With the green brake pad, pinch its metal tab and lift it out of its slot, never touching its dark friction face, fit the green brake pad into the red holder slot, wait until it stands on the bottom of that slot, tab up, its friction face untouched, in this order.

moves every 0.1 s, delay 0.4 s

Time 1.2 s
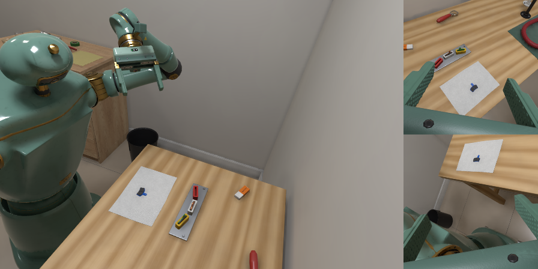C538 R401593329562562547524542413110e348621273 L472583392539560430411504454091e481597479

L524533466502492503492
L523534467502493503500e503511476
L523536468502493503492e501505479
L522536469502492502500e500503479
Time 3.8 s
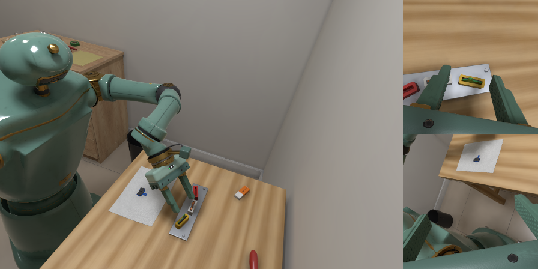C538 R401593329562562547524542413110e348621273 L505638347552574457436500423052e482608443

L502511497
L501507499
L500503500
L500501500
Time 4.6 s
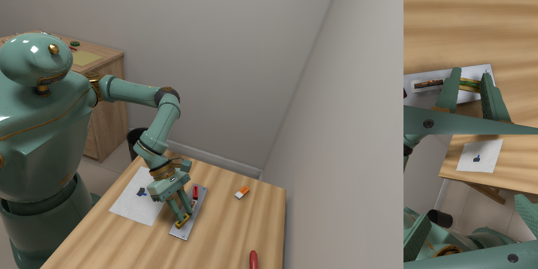C538 R401593329562562547524542413110e348621273 L507646344552574457436500423026e481611440

hold
hold
hold
L499497500
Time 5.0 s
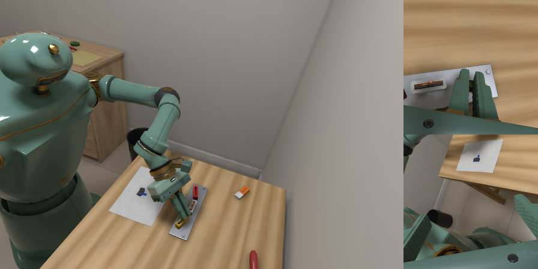C538 R401593329562562547524542413110e348621273 L507646343552574457436500423007e481611440

L499494500
L499490501
L500486501500499500500
L501482504500497500500
L502480508500494500500
L504481515500489500500
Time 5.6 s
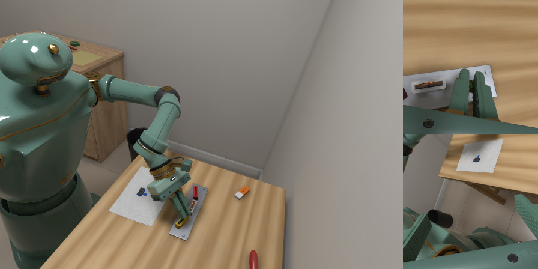C538 R401593329562562547524543413110e348621273 L507644343552574457436500423007e481609440

L506485521500485500500
L507489525501483499500e496476504
L507493526501481499500e495476504
L507497526500481499500
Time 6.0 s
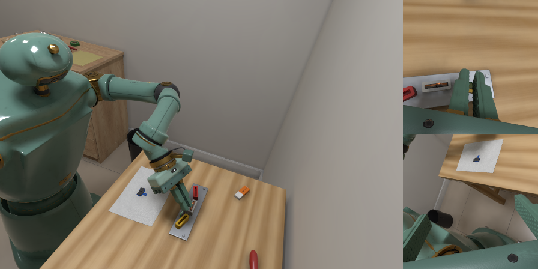C538 R401593329562562547524542413110e348621273 L508637347556574462444500417007e481604441

L507500527500481499500e497487502
L507503527501481499500e495483502
L506505525501482500500
L504509522501484500500
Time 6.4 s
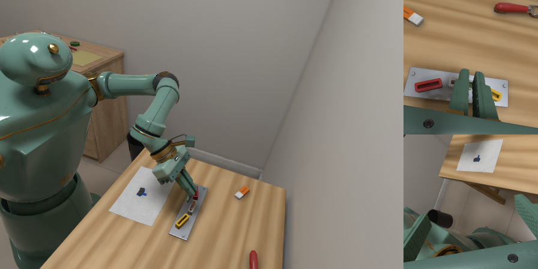C538 R401593329562562547524543413110e348621273 L511634357565573477467500405007e479596443

L503512518500487500500e499498498
L502514512500491499500e498496498
L500512507500495500500e499498499
L499507503
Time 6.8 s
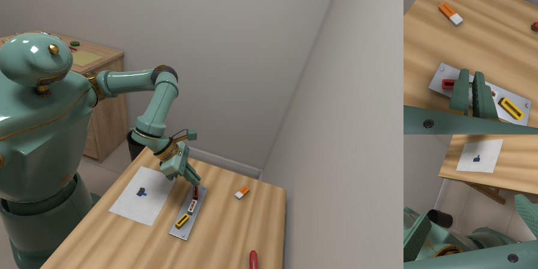C538 R401593329562562547524542413110e348621273 L514636368569572495493500400007e478591444

L500502501
hold
hold
hold
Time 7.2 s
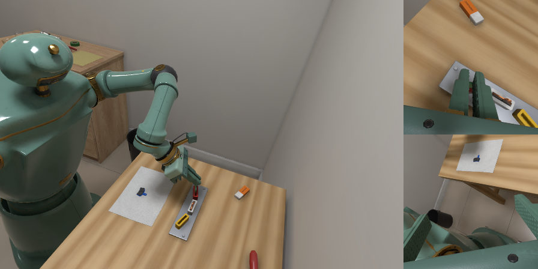C538 R401593329562562547524542413110e348621273 L515641371569572501502500400007e478591443

L500502500501501499500
L500504500502502498500
L500504500
L500504500
L499505500
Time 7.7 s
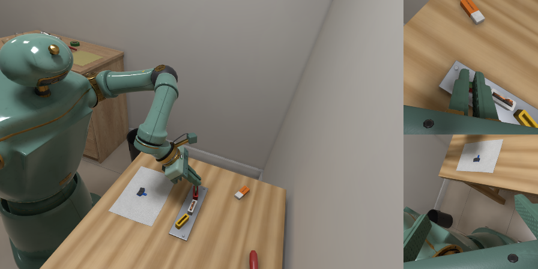C538 R401593329562562547524542413110e348621273 L515641371569572501501500400007e478591443

L499505500
L499505501
L500504501
L500503501
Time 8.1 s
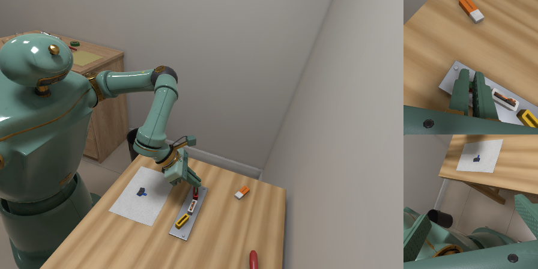C538 R401593329562562547524542413110e348621273 L515644371571571501500501400007e478592442

L500502500
L499501500
hold
hold
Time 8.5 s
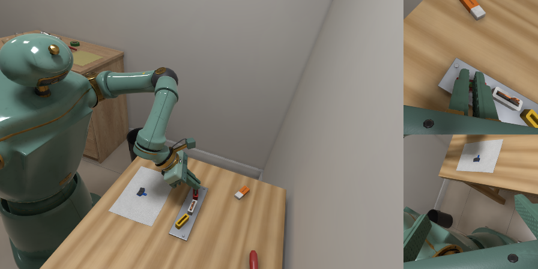C538 R401593329562562547524542413110e348621273 L515646371571571501500501400007e479593442

hold
L500500500500500500519
hold
hold
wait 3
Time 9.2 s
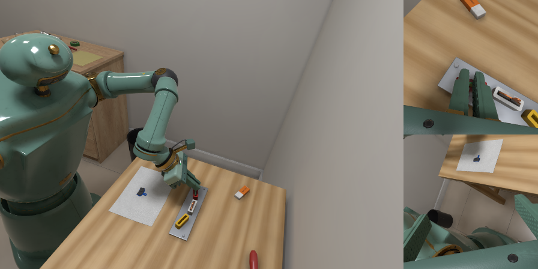C538 R401593329562562547524542413110e348621273 L515646371571571501500501400007e479593442

L498495501
L495490500
L492481500500500500514
L488471500
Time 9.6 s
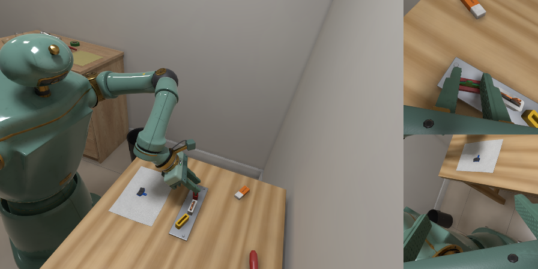C538 R401593329562562547524542413110e348621273 L516646371571571501500501400026e479593442

L485463500500500500520
L484460499
L486466499500500500510
L489474500
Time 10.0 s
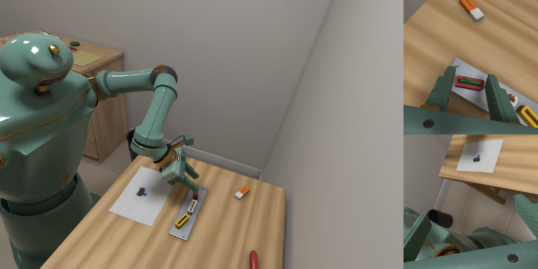C538 R401593329562562547524542413110e348621273 L512639371571571501500501400040e477589443

L494484500
L497493500
L499498500
hold
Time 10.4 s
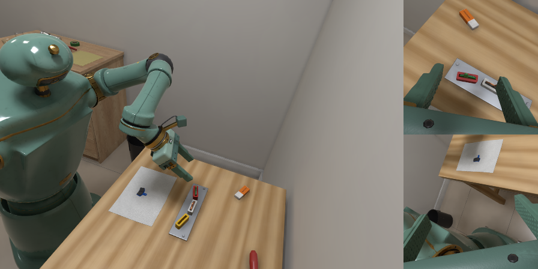C538 R401593329562562547524542413110e348621273 L506625371571571501500501400070e473580443

hold
hold
hold
hold
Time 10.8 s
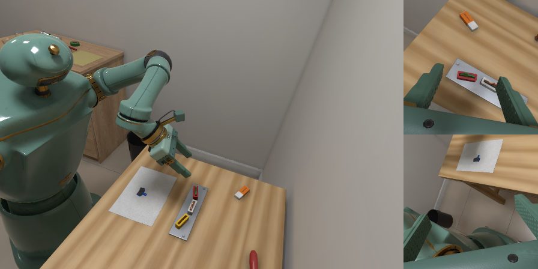C538 R401593329562562547524543413110e348621273 L506623371571571501500501400070e472579443

hold
hold
hold
hold
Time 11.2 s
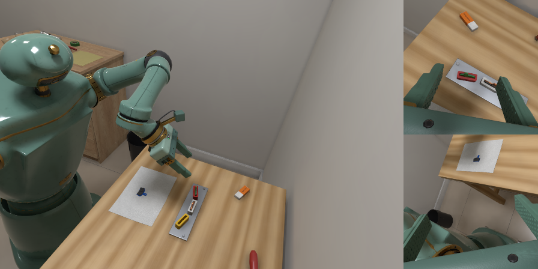C538 R401593329562562547524542413110e348621273 L506623371571571501500501400070e472579443

hold
hold
hold
hold
